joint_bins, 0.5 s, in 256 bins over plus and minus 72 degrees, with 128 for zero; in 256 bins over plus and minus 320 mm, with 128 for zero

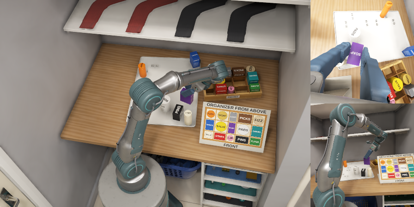R joints 40 15 96 32 89 58, 452 -181 180, 12 60 -79, 97 -24 -4, 32. Torso joints 12. Base. Camera -626 -467 1526, 56 25 -79, 29 -95 -9

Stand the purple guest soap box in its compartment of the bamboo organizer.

133 146 100 136 115 157 77 128 128 128 128
